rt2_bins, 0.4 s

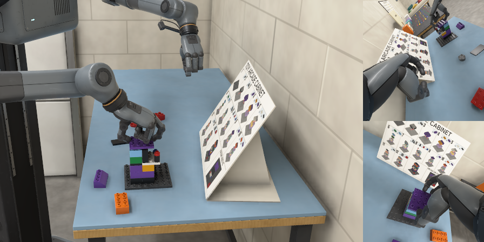R 452 -74 120, -10 18 -98, 92 40 -2, 34, tips 17 12 112, 27 81 112, 6 45 64, -14 43 56. L 417 329 191, 1 1 -100, -64 77 0, 7, tips 17 -30 107, 25 -63 108, 6 -44 75, -13 -40 67. Base. Camera 954 -977 617, -36 85 -39, 92 40 2

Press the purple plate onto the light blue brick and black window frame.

0 128 128 115 128 129 128 204 126 128 128 128 128 128 128 128 128 128 128 128 128 128 128 128 128 128 235 128 128 128 128 128 128 128 128 128 128 128 128 128 128 128
